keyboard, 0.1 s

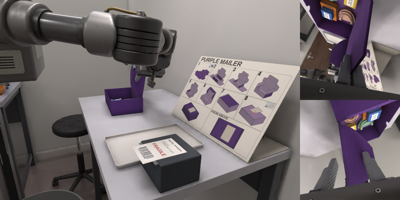R -31 168 869, -36 57 74, -93 -14 -34, 50. L -80 142 1061, 18 57 -80, 93 17 33, 2. Base. Camera 330, 0 29 96, 100 0 0

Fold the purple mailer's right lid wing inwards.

R> a3 w8 L> x2
